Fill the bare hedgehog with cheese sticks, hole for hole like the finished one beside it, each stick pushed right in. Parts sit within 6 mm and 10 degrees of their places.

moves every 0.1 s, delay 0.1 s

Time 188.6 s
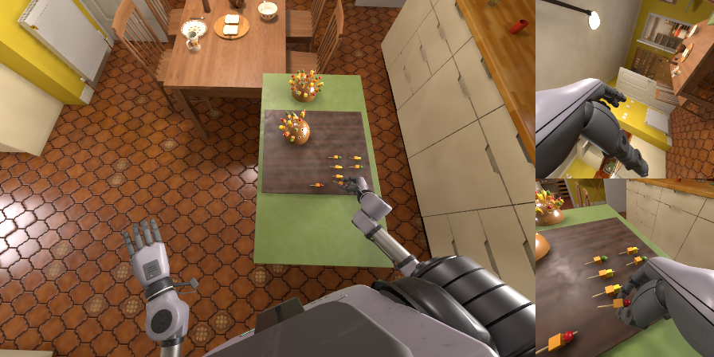C572 R583697312453585524566516574002t514533624i521557625m505544568r489540560l473538555e615627210 L407644250437560549499562422096t515512623i526395624m505394625r484394622l460398603e443622128

R486483535498485491500m500500497r500501497l500501498
R485483539499485491500
R486483542500485492500m500501497l500501498
R485483545501485492500r500501499
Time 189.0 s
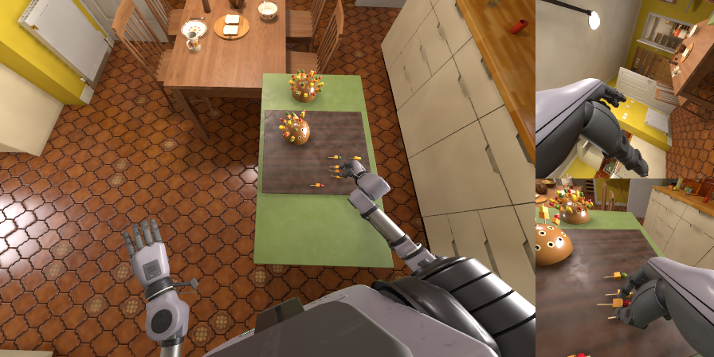C572 R578690327460591513550510586002t515533624i521557625m505544565r488541557l473538553e611633225 L408644250437560549499562422096t515512623i526395624m505394625r484394622l460398603e443623128

R484483548502484491500
R483485548502484491500t502512496i499488495r500502499l500501499
R484488548503485492500t503515495i499485493
R484490550504485492500t503517494i499483492
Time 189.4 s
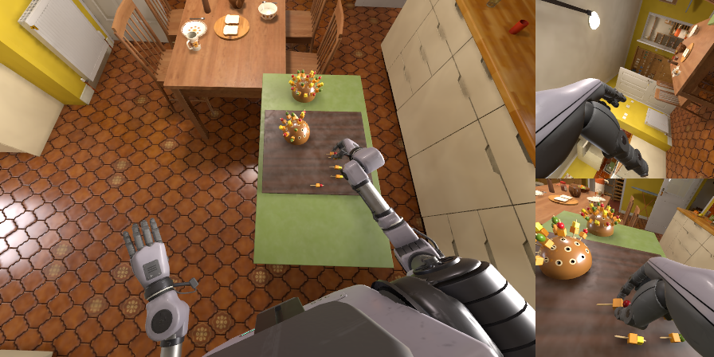C572 R571683348470595506529503596003t515533624i521557625m505545563r488543556l472540551e599640244 L407644250437560549499562422096t515512623i526395624m505394625r484394622l460398603e443623128

R483492552504484491500t504520493i499481491
R483495550504484490500t504522492i498479490
R482498551504484490500t505525490i498477488
R482500550503484490500
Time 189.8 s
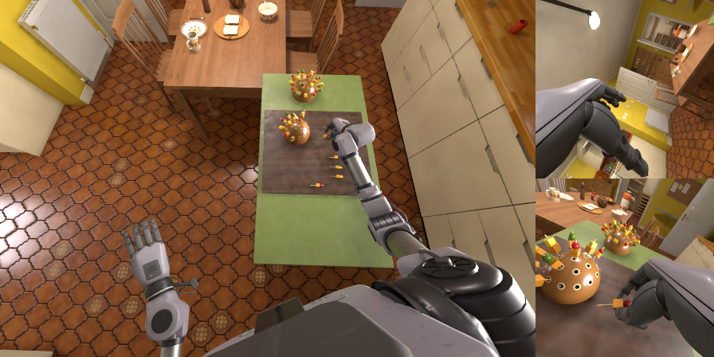C572 R564681370481598505505495600002t514534624i521556625m505545563r488543556l472540551e582640265 L408644250437560549499562422096t515512623i526395624m505394625r484394622l460398603e443623128

R483503547503484490500
R483507544502485490500
R484510537501486491500
R486509528501488492500
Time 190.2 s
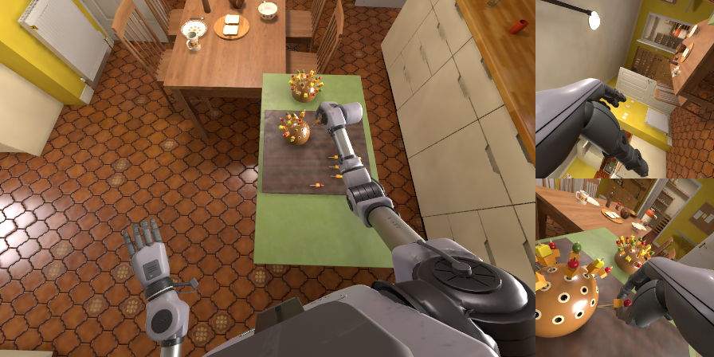C572 R557683391493600505480494598001t513535623i521556625m505545563r488543556l472540551e566629286 L407644250437560549499562422096t515512623i526395624m505394625r484394622l460398603e443623128

R493506514501493495500
R498503504
Rt507520492i498479490
Rt507513496i499487495
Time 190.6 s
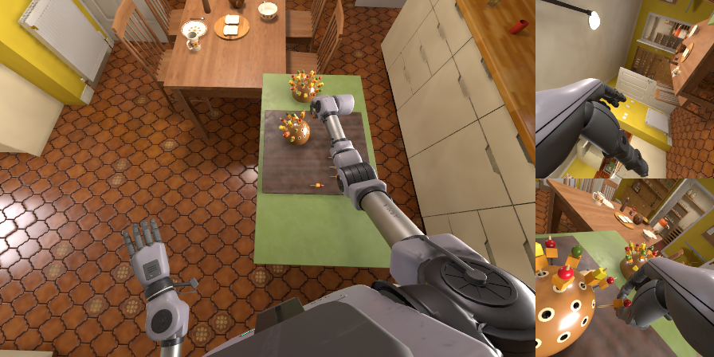C572 R554685396499600505471495596001t513535623i521556625m505545563r488543556l472540551e562625291 L408644250437560549499562422096t515512623i526395624m505394625r484394622l460398603e443623127

R500500500500501500500t506509497i499490496
R499501500501503501500
R497502500502505502500t503510497
R496503499502504502500t502511497
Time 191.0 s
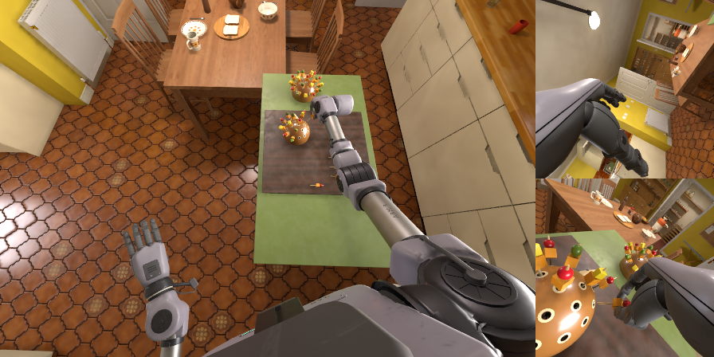C572 R554685396498600506474493596003t517533624i521557625m505545563r488543556l472540551e561626290 L407644250437560549499562422096t515512623i526395624m505394625r484394622l460398603e443623128

R497503499
R497503498
R496504497
hold
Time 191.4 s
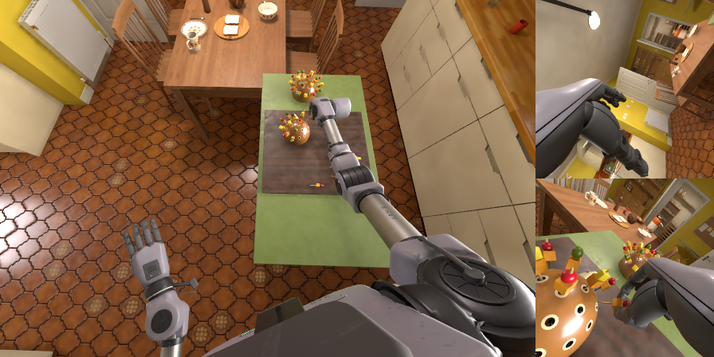C572 R552686396497600508477491597003t516533624i521557625m505545563r488543556l472540551e561627289 L408644250437560549499562422096t515512623i526395624m505394625r484394622l460398603e443623128

Rt501514496i499486495
Rt501517494i498484493
Rt502519493i499481491
Rt503522491i498477489
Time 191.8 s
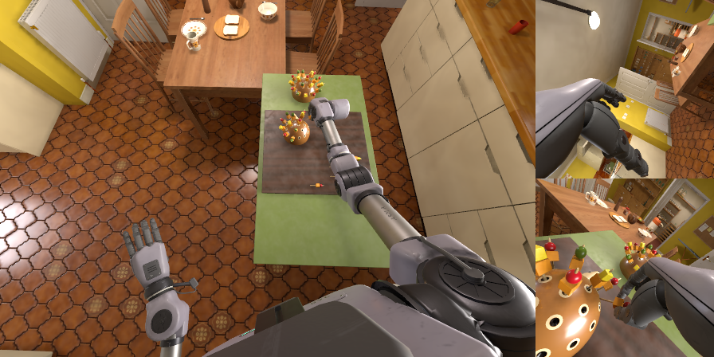C572 R552687396497600508477491597003t515533624i521557625m505545563r488543556l472540551e561627289 L408644250437560549499562422096t515512623i526395624m505394625r484394622l460398603e443623128

R502499500t504524490i498476488
R504496502
R507493505i498476488
R510491508t505516494i498482492
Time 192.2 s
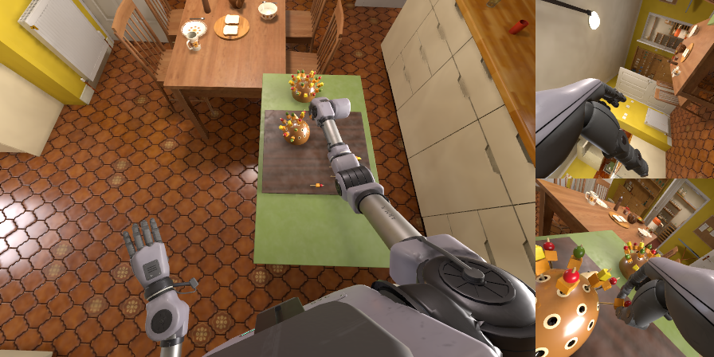C572 R553686396497600508477492597001t513535623i521557625m505545563r488543556l472540551e561626290 L407644250437561549499562422096t515512623i526395624m505394625r484394622l460398603e443623128

R511490509t505508498i499489496
R509491507
R506494504t505509498
hold
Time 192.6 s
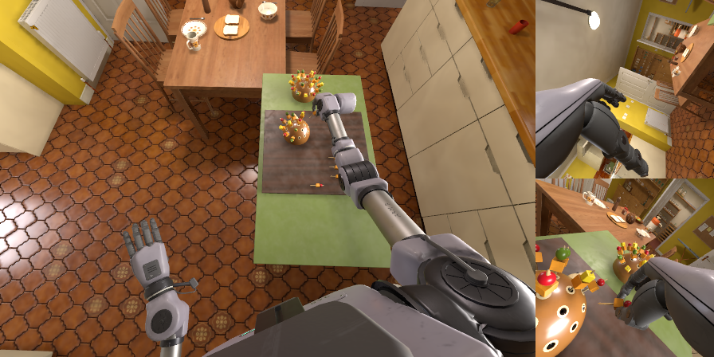C572 R557682399497600508477492597003t515533624i521557625m505545563r488543556l472540551e563623293 L407644250437560549499562422096t515512623i526395624m505394625r484394622l460398603e443623128

hold
hold
R503502491500503502500
R507504480500506504500t502512496i499490496
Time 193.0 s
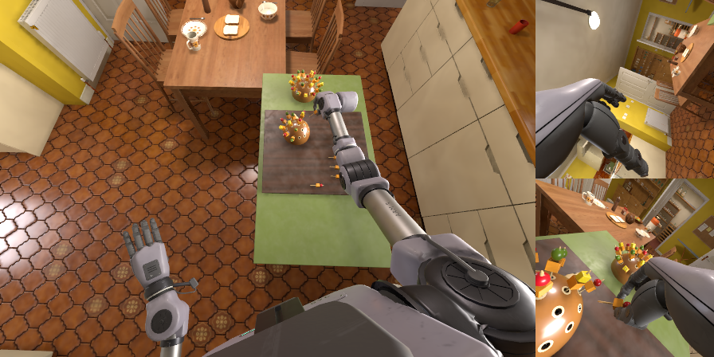C572 R557681399496600508477491597003t515532624i521557625m505545563r488543556l472540551e564625291 L407644250437560549499562422096t515512623i526395624m505394625r484394622l460398603e443623128

R511508469499509505500t502513496i499488496
R512507465499512507500t503516495i499486494
R514507459500514508500t503518494i498483492
R515509454499514509500t504520493i499480491
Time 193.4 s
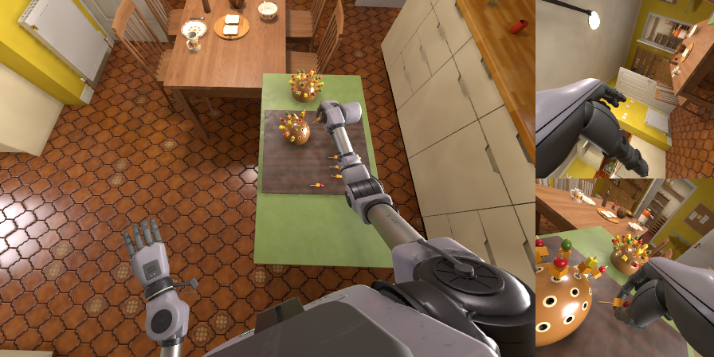C572 R562684386489599509494491599003t515533624i521557625m505545563r488543556l472540551e575637273 L407644250437561549499562422096t515512623i526395624m505394625r484394622l460398603e443623128

R516509451499515510500t504523491i498479489
R516508450499516511500t505525490i498477488
R516509448498516511500t506525490
R516508449498515511500
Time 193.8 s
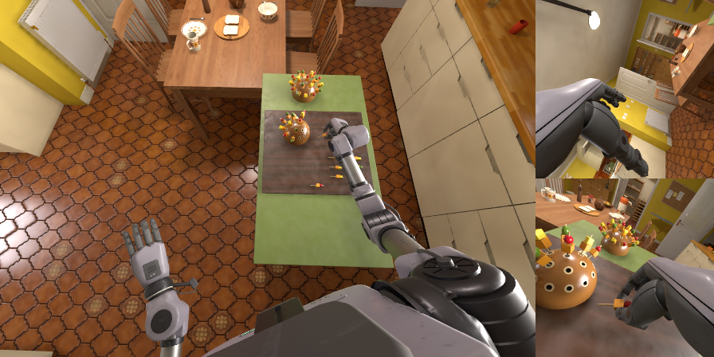C572 R568687364477597512518493598001t512534624i521556625m505545563r488543556l472540551e590642250 L408644250437561549499562422096t515512623i526395624m505394625r484394622l460398603e443623127

R517507450498515511500
R517508448498516511500
R516508450498516511500
R515508450497516511500
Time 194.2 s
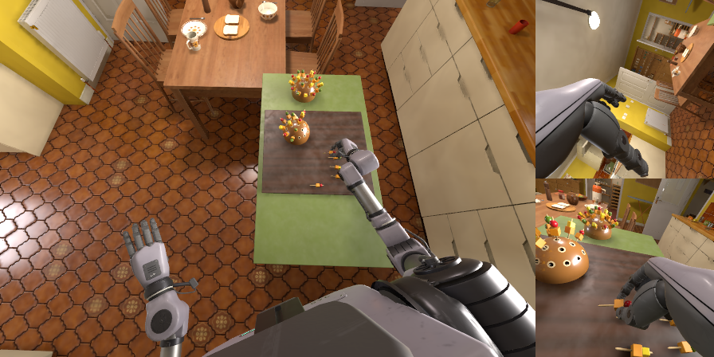C572 R575690341465592516541500591001t512534624i521556625m505545563r488543556l472540551e604638229 L407644250437561549499562422096t515512623i526395624m505394625r484394622l460398603e443622128

R516508451497515511500
R515508454498515510500t508525490
R513507459499514509500
R512507462499513509500t508518494i498484493
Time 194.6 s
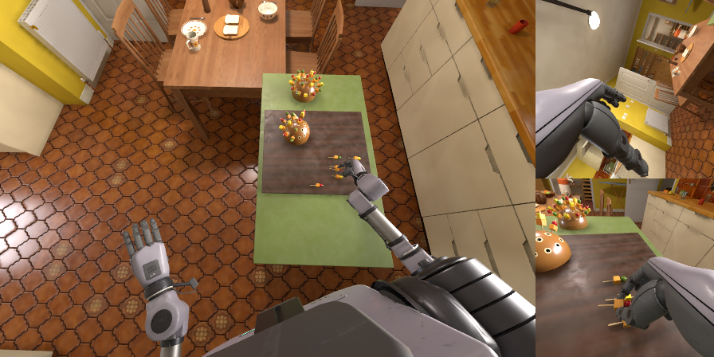C572 R581694321456587523560510579001t513534624i521556625m505545563r488543556l472540551e614629213 L407644250437561549499562422096t515512623i526395624m505394625r484394622l460398603e443622128

R510506469500510508500t507510497i499491497
R508506477500508506500
R504512487500505503500i499489496
R501517496t503511497
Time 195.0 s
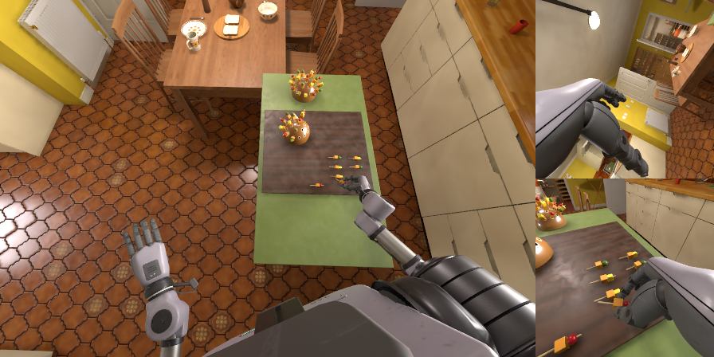C572 R585696309451582529570517570003t517533624i521558626m505545563r488543556l472540551e616624205 L408644250437561549499562422096t515512623i526395624m505394625r484394622l460398603e443623128

R499517501
R500514501
R501508500
R500503500
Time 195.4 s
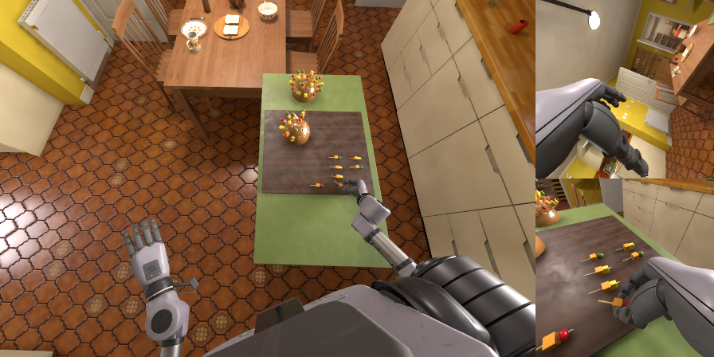C572 R585703309451582530570517569003t517533624i521557625m505545563r488543556l472540551e611628204 L408644250437560549499562422096t515512623i526395624m505394625r484394622l460398603e443623128

hold
hold
Rt502514495i499487494
Rt502517494i499484493
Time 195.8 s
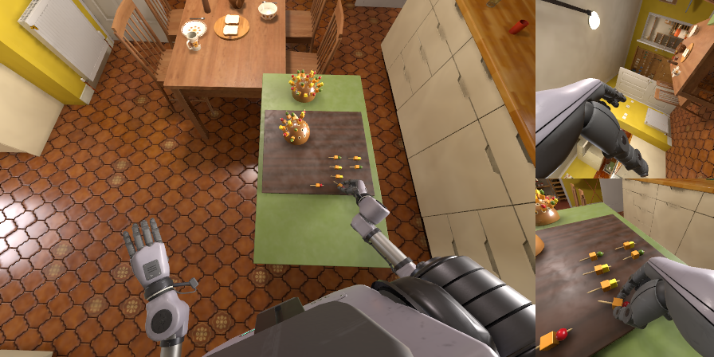C572 R585703309451582530570517569003t517533624i521557625m505545563r488543556l472540551e611628204 L407644250437560549499562422096t515512623i526395624m505394625r484394622l460398603e443623128

Rt501515495i499486494
Rt501511496i499490496
Rt502511497
hold
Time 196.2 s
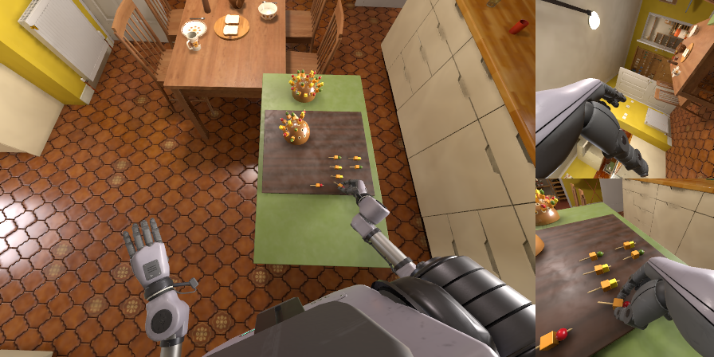C572 R585703309451582530570517569003t515533624i521557625m505545563r488543556l472540551e611628204 L407644250437560549499562422096t515512623i526395624m505394625r484394622l460398603e443623128

hold
Rt502506498i500495498
Rt500500499i500501500
Rt500499500
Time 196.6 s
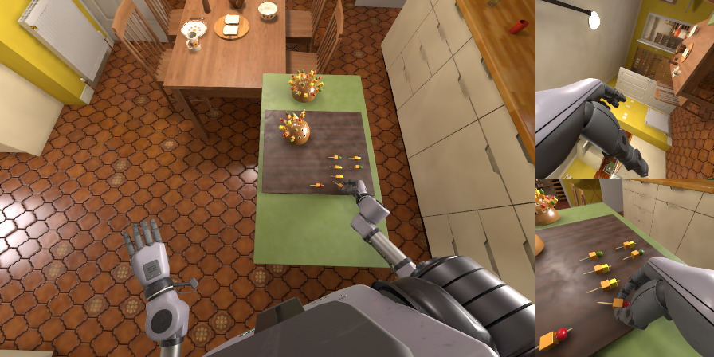C572 R585703309451582530570517569004t515532624i521557625m505545563r488543556l472540551e611628204 L407644250437560549499562422096t515512623i526395624m505394625r484394622l460398603e443623128

hold
Rt500499500i500501500
hold
Rt500496500i500505500m500500501
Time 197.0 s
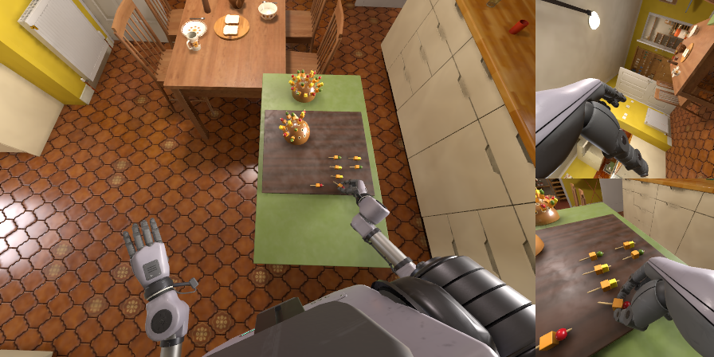C572 R585703309451582530570517569007t515530624i521559625m505545563r488543556l472540551e611628204 L407644250437560549499562422096t515512623i526395624m505394625r484394622l460398603e443623128

Rt500494500i501508500m500499505r500498504l500499504
Rt500496500m500498507r500499505l501497505
Rm500498508r500499505l501498506
Rm500500506r500499505l500499505
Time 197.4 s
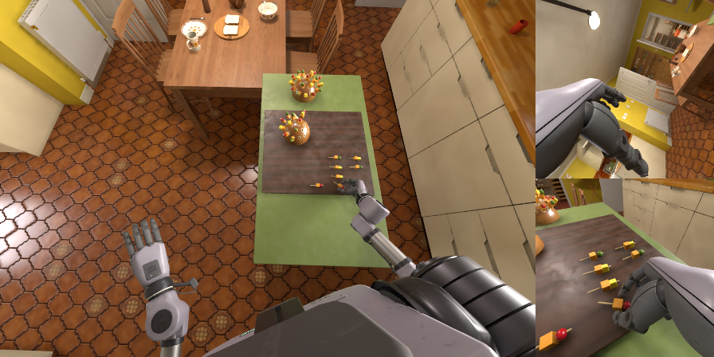C572 R585703309451582530570517569014t515525624i522566625m505543568r488542560l473538555e611628204 L407644250437560549499562422096t515512623i526395624m505394625r484394622l460398603e443623128

Ri500502501m500501504r500499505
R501497499r500499504l500500502
R503492498i500502501
R505487498m500500501r500499501
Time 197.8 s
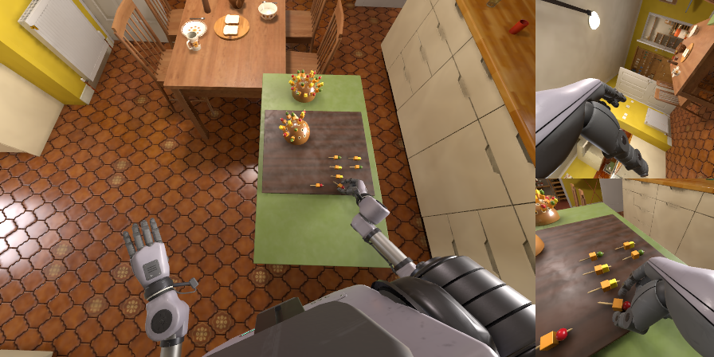C572 R585702308451582530570517569016t515525624i522568626m505544573r489541565l473538559e613627204 L407644250437560549499562422096t515512623i526395624m505394625r484394622l460398603e443623128

R506484497i500499500
R505486497
hold
R500499500
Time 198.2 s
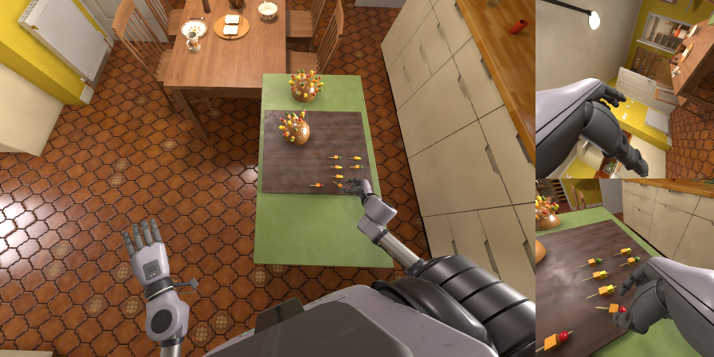C572 R588696307451582530570517569016t515525624i522567626m505544574r489540566l473537559e619621205 L408644250437561549499562422096t515512623i526395624m505394625r484394622l460398603e443623128

hold
hold
R497506500500507500500
R494512500500513500500
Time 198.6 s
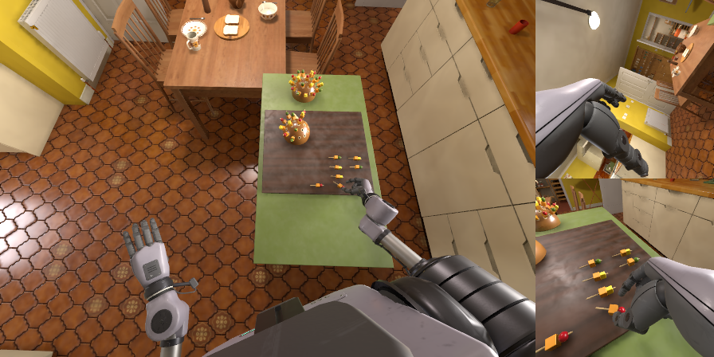C572 R588697307451582530571517569015t515525624i522567626m505544574r489540566l473537559e617623204 L408644250437561549499562422096t515512623i526395624m505394625r484394622l460398603e443623128

R491515501500510501500
R494512503i500496499
R498507503t500504500i499493499
R500503500
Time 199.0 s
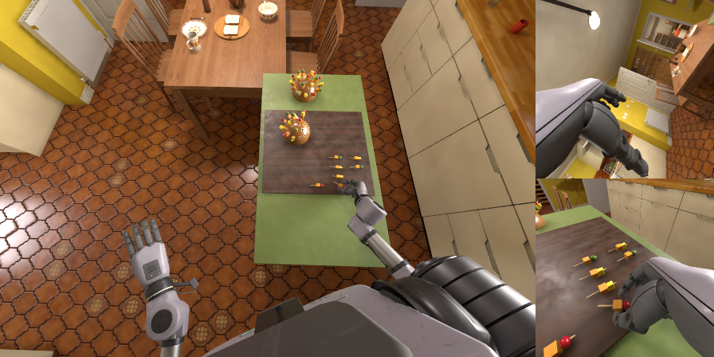C572 R585702308454582536578517560014t515525624i522565626m505544574r489540566l473537559e608630203 L408644250437560549499562422096t515512623i526395624m505394625r484394622l460398603e443623128

R500502499
Rt500503500i500496500
R500501500t500503500
R500501500t500503500i500496500
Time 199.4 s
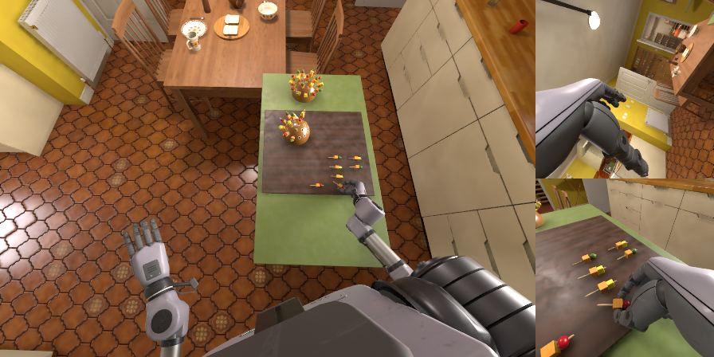C572 R585703308454582536578517560007t515529624i522559625m505544574r489540566l473537559e607631203 L407644250437560549499562422096t515512623i526395624m505394625r484394622l460398603e443623128

Rt500499500i500501500
R500499500t501509498i499491497m500500499r500500499l500500499
R500495500t502519494i498482492m500500497r500500497l500500498
R500491501499499499500t503526490i498476488l500500497
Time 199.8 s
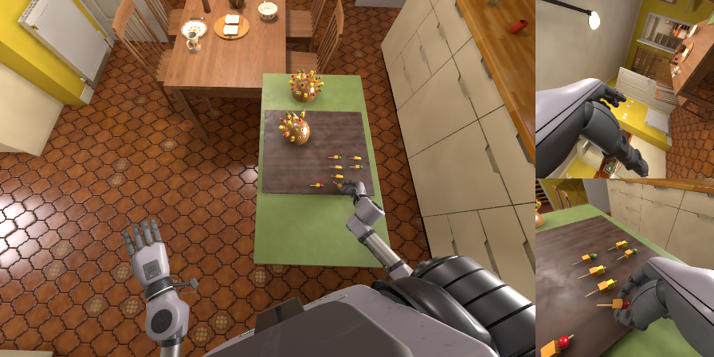C572 R585702308454582536578517560003t514532624i521556625m505544573r489540565l473538558e608630203 L407644250437560549499562422096t515512623i526395624m505394625r484394622l460398603e443623128

R497487508498495497500m500500497r500500497
R493484516497491494500t505524491i498477488m500500497r500500497l500500498
R489482526497487492500m500500497l500500498
R488483532497484491500m500500497r500500497l500500498
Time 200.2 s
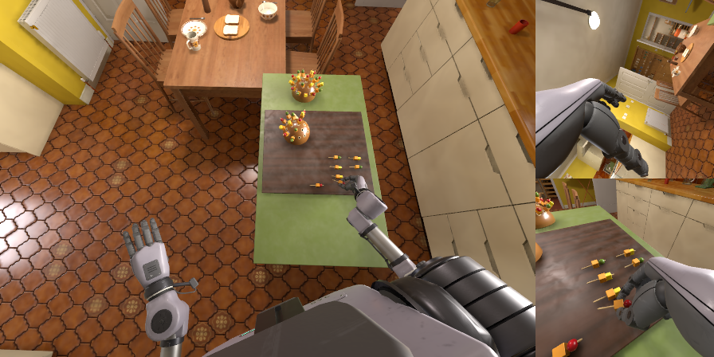C572 R582696315457586527571514569001t512534623i521556624m505544569r489540561l473538555e610631209 L407644250437560549499562422096t515512623i526395624m505394625r484394622l460398603e443623128

R487482537498483491500t507523491m500500497r500501497l500501498
R485481541499483492500
R485482544500483492500m500500497r500501498l500501498
R485483545500483491500
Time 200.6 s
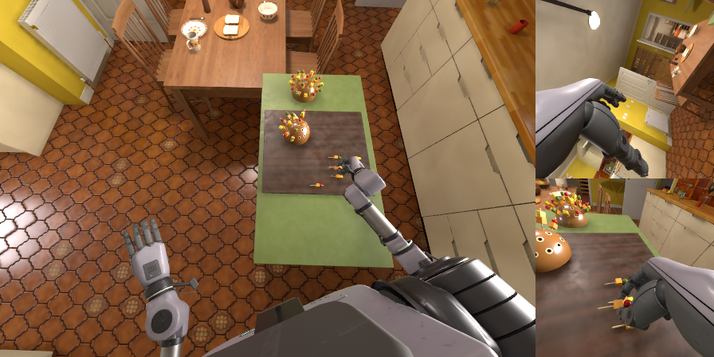C572 R576688331463592515553507585001t512534623i521556624m505544566r488541558l473538553e607636225 L407644250437560549499562422096t515512623i526395624m505394625r484394622l460398603e443623128

R484482547501483491500
R483483548502483492500t507523491i498476488m500501498r500501499l500501499
R484486548503483492500
R483488548503483492500
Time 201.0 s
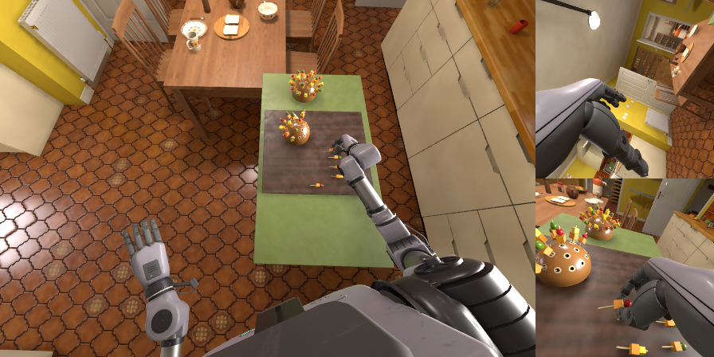C572 R570682352472596508530500596001t512534623i521556625m505545563r488542556l472539552e596641244 L408644250437560549499562422096t515512623i526395624m505394625r484394622l460398603e443623128

R483490548503484491500
R483494547503484491500
R483498547503483491500
R483502548503483490500
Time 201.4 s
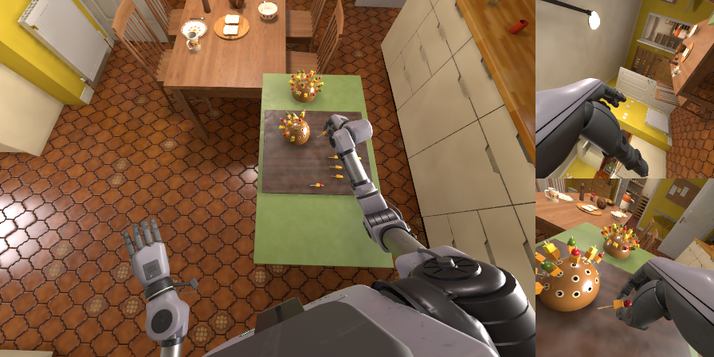C572 R563679373483598506504494600001t512534623i521556625m505545563r488542556l472540551e581640265 L408644250437560549499562422096t515512623i526395624m505394625r484394622l460398603e443623128

R483506546503484490500t508523491r500501499l500501499
R484510543502484491500
R486512537500485491500
R488512530499487492500
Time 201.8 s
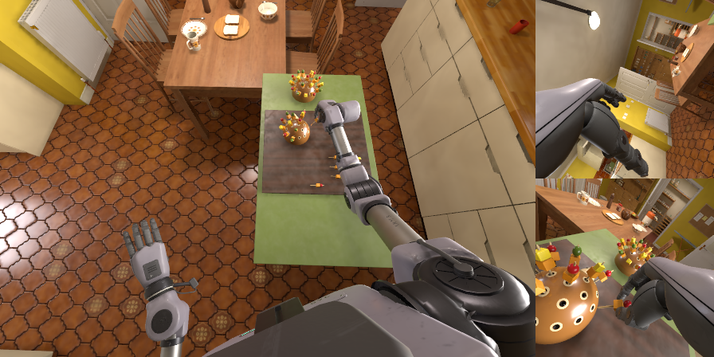C572 R556683392495600505479494598002t514534623i521556625m505545563r488543555l472540551e566630285 L408644250437560549499562422096t515512623i526395624m505394625r484394622l460398603e443623128

R492508516500492495500
R498503505
hold
hold
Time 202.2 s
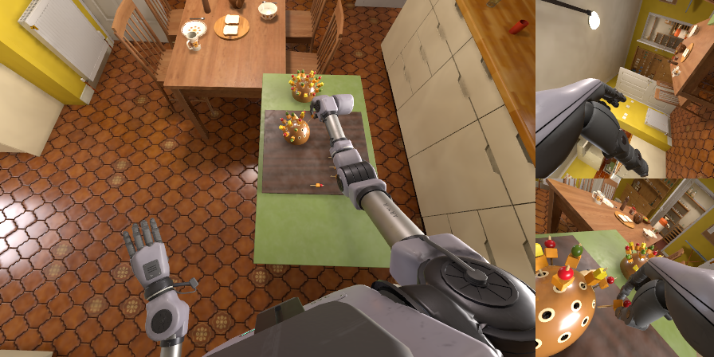C572 R554685396499600505472495596002t514533623i521556625m505545563r488543555l472540551e562624292 L408644250437561549499562422096t515512623i526395624m505394625r484394622l460398603e443623128

R499501501502502501500
R497502500503504502500
R497503499
R497503498
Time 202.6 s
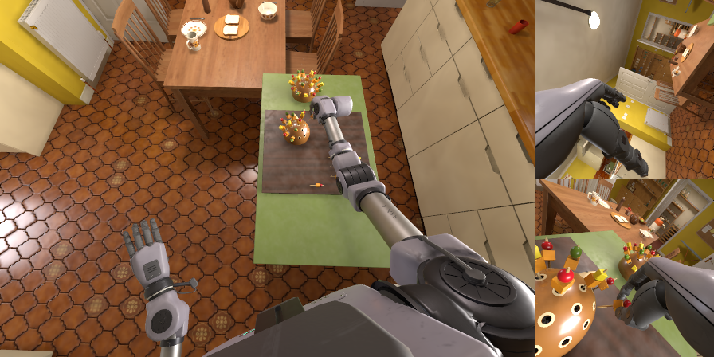C572 R553685396497600507475492597002t514533623i521556625m505545563r488543555l472540551e561626290 L407644250437561549499562422096t515512623i526395624m505394625r484394622l460398603e443623128

R496503498500501500500
R496504497
hold
hold
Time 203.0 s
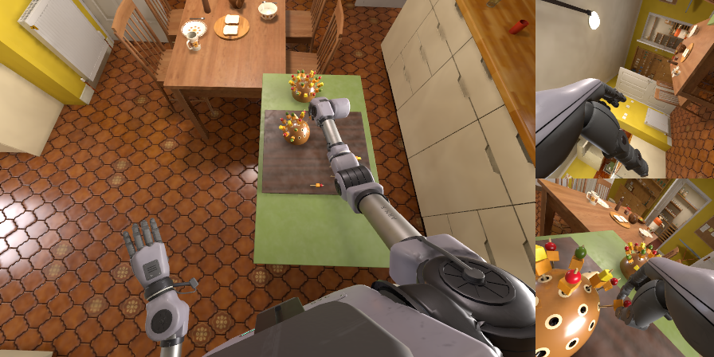C572 R552686396497600508476492597002t514534623i521556625m505545563r488543555l472540551e561627289 L408644250437561549499562422096t515512623i526395624m505394625r484394622l460398603e443623128

R498503497
R496504496
R495506495
R493508494
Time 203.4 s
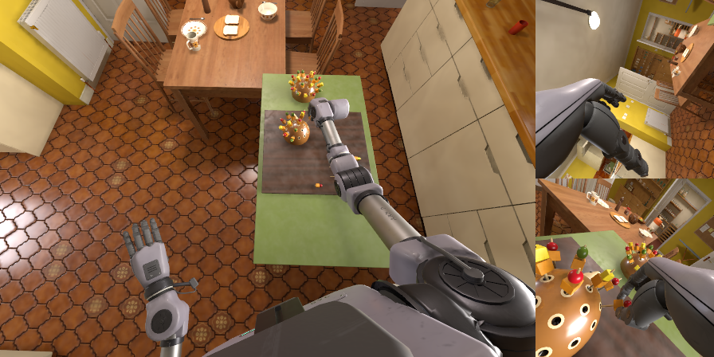C572 R551687395497600508476492597002t513534623i521556625m505545563r488543555l472540551e560628288 L408644250437560549499562422096t515512623i526395624m505394625r484394622l460398603e443623127

R492510492
R491511491
R493509492t509523491
hold
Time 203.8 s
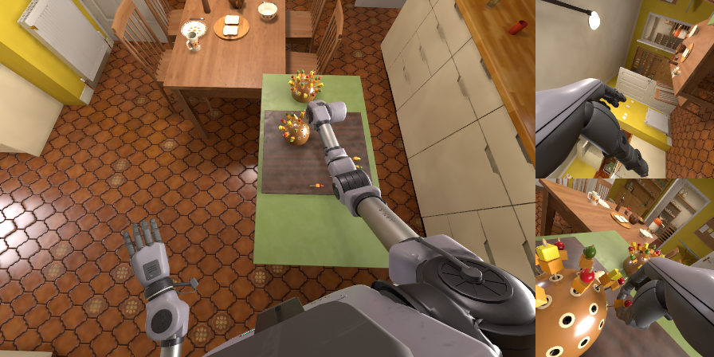C572 R550688394498600508476491597001t513534623i521556625m505545563r488543555l472540551e559629286 L408644251437561549499562422096t515512623i526395624m505394625r484394622l460398603e443623127

hold
R497506496t507517494i498481491
R498504497t502506499i499493498
R499502498t500499500i500501500
R501501499
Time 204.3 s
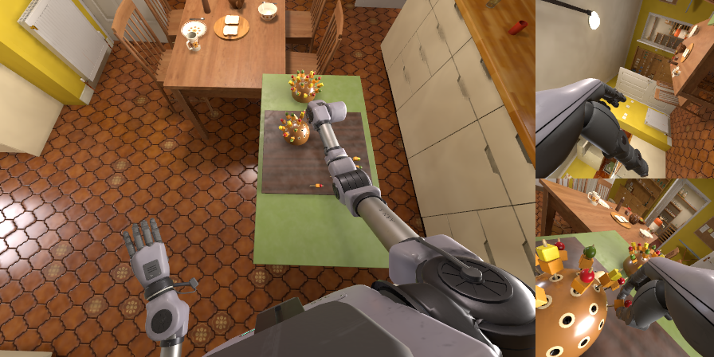C572 R550688394497600508476492597002t512534623i521557625m505545563r488543555l472540551e559629287 L407644250437560549499562422096t515512623i526395624m505394625r484394622l460398603e443623127

R502500499t501499500
R502498500i500500499
R502496500t500497500i500502500
R502492500t501495500i501505500m500499503r500499503l500499502
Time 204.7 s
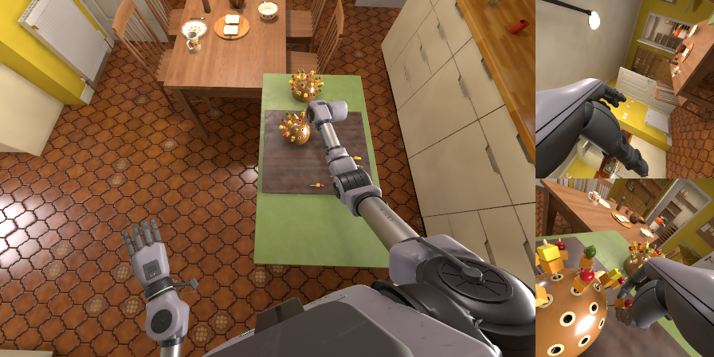C572 R550688394497600507476492597005t513532623i522560625m505545563r488543555l472540551e560629287 L407643250437560549499562422096t515512623i526395624m505394625r484394622l460398603e443623128

R502488500i501506500m500500506r500497506l501498505
R504485499500500501500t502498501m500500506r500498507l501498506
R511482491500503504500i500502500m500500506r500498506l500498506
R519482480499506507500t501498501i500502501m500499505r500500505
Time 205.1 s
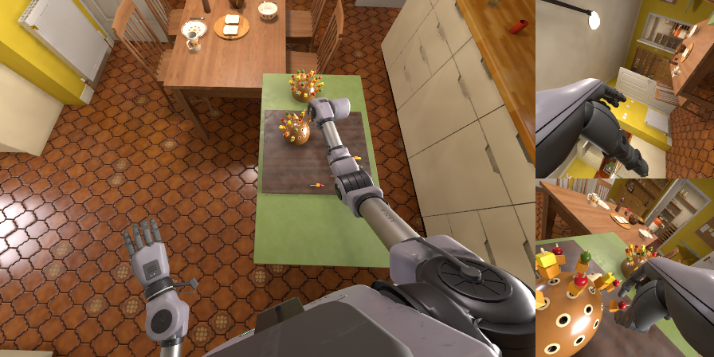C572 R552682393496600508477492597012t514528624i522566625m505544569r489541562l473538556e564631284 L407643250437560549499562422096t515512623i526395624m505394625r484394622l460398603e443623128

R527486470497507510500i500502500m500499504r500500503
R532490466495508511500i500501500l500500501
R536495464494509511500m500500502l500500501
R538499462494510510500m500500501
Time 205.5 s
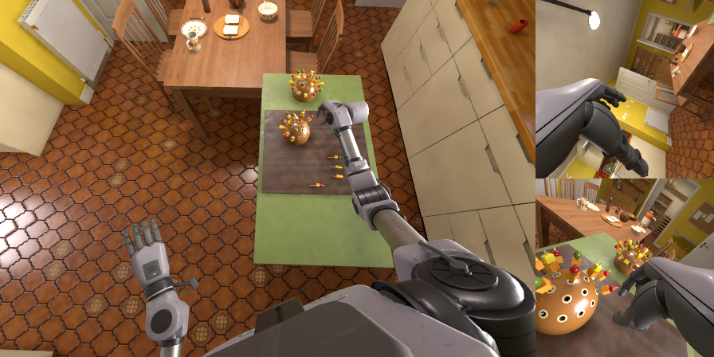C572 R563676380483598504489494599014t515526625i522567625m505543573r489540565l473537559e585636271 L407644250437561549499562422096t515512623i526395624m505394625r484394622l460398603e443622128

R538503462494510509500
R538506462494510509500
R540510463494510509500
R540513464495509509500
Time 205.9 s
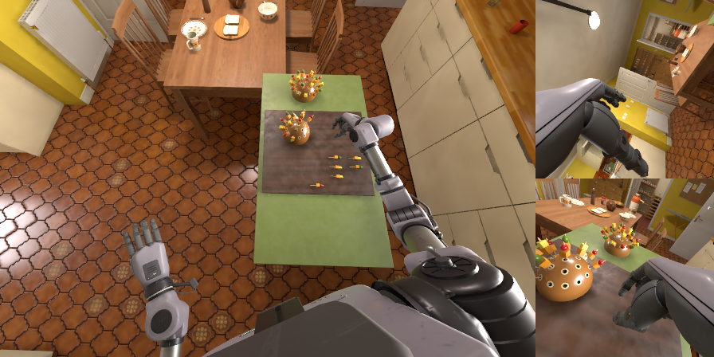C572 R579678363470595500505502600014t515526625i522567625m505543574r489540565l473537559e609630256 L407644250437561549499562422096t515512623i526395624m505394625r484394622l460398603e443622128

R539516465495509509500
R538518467495509508500
R537520469496509508500
R535521471497509508500
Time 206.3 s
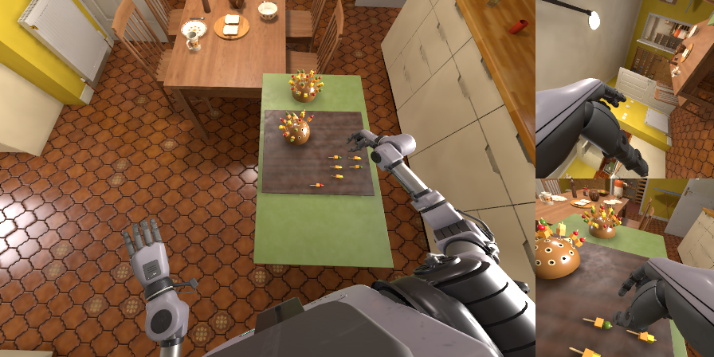C572 R596685348458591498518510598014t515526625i522567625m505543574r489540566l473537559e627615245 L408644250437561549499562422096t515512623i526395624m505394625r484394622l460398603e443622128

R533521472498509508500
R528520476498508508500
R523517481499506508500
R519513486501504506500
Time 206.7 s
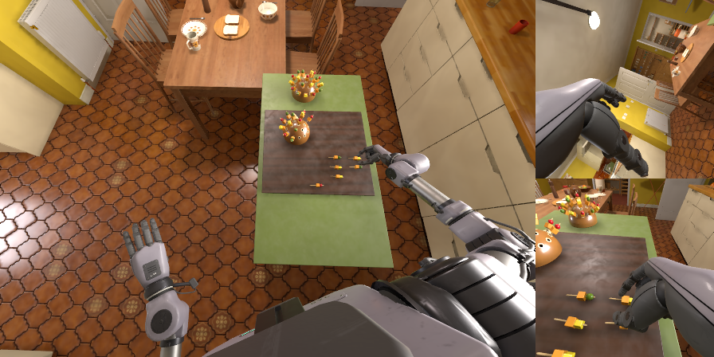C572 R609694337447584501529517594014t515526625i522567625m505543574r489540566l473537559e632608241 L407644250437561549499562422096t515512623i526395624m505394625r484394622l460398603e443622128

R511508492501503503500
R503503497500501501500
hold
hold
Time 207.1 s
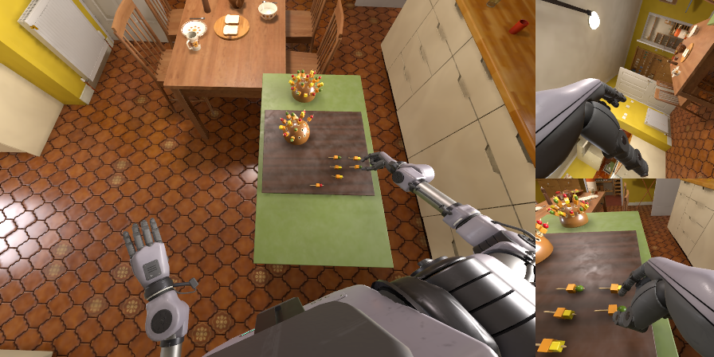C572 R612696334443582504531517594014t515526625i522567625m505543574r489540566l473537559e633607240 L407644250437561549499562422096t515512623i526395624m505394625r484394622l460398603e443623128

R497507500499499500500
R494513500499498500500
R492514500
R494512500t501503500i500499500
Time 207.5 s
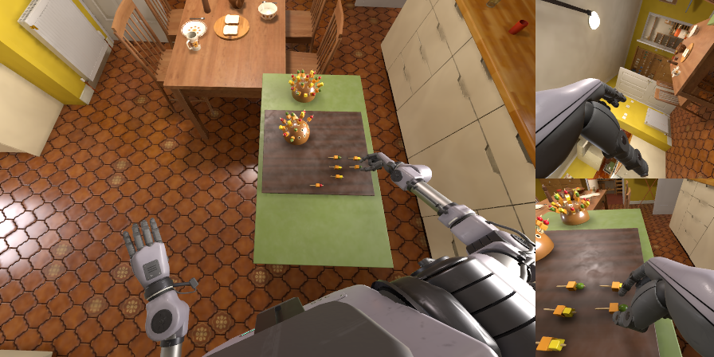C572 R611700334443582503529518594014t515526625i522567625m505543574r489540566l473537559e630613240 L407644250437560549499562422096t515512623i526395624m505394625r484394622l460398603e443623128

R497508500t501506500i500495500
R499504500t500506500
R500502501t500505500i500495500
Rt500505500i500495500
